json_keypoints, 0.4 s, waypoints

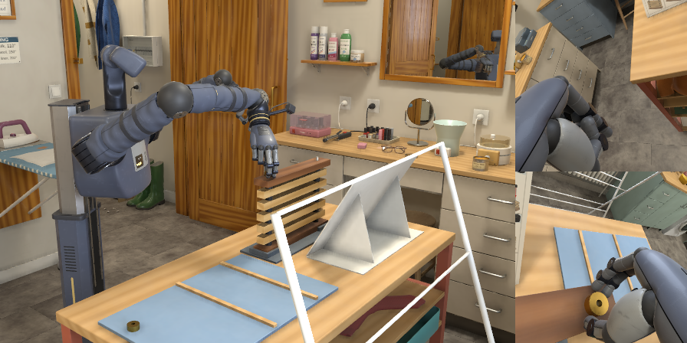R 570 -150 259, 1 0 -100, 34 -94 0, 31, tips 15 24 124, 24 70 125, 6 69 125, -10 42 57, -22 41 51. L 422 430 274, 3 0 -100, -100 3 -3, 0, tips 21 -44 80, 17 -47 124, 6 -44 74, -10 -40 66, -22 -39 60. Base. Camera 759 -1720 687, -14 96 -26, 99 14 0
{"right": {"points": [569.3, -150.2, 378.8, 561.7, -126.1, 258.7, 578.8, -173.8, 258.8], "thumb": [14.7, 24.0, 124.1], "index": [23.8, 70.1, 125.3], "middle": [6.5, 69.2, 125.4], "ring": [-9.6, 41.7, 56.5], "little": [-21.6, 41.4, 51.1]}, "left": {"points": [418.7, 430.4, 393.8, 412.5, 430.3, 273.5, 432.4, 429.8, 274.2], "thumb": [20.9, -44.3, 80.4], "index": [17.3, -47.3, 124.4], "middle": [6.1, -43.8, 74.3], "ring": [-10.3, -40.3, 66.3], "little": [-22.2, -39.1, 59.6]}, "base": [0.0, 0.0, 0.000]}

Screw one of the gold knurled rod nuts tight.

{"right": {"points": [568.9, -149.9, 378.3, 557.3, -127.3, 258.2, 582.1, -172.1, 258.3], "thumb": [14.8, 23.5, 124.1], "index": [23.8, 70.0, 125.4], "middle": [6.5, 70.2, 125.4], "ring": [-9.6, 40.6, 61.7], "little": [-21.4, 39.6, 56.5]}, "left": {"points": [417.8, 430.8, 393.8, 411.7, 431.2, 273.6, 431.6, 430.7, 274.2], "thumb": [20.9, -43.8, 80.3], "index": [16.9, -47.9, 124.4], "middle": [6.3, -43.1, 74.9], "ring": [-10.1, -40.0, 67.1]}, "base": [0.1, 0.1, -0.001]}
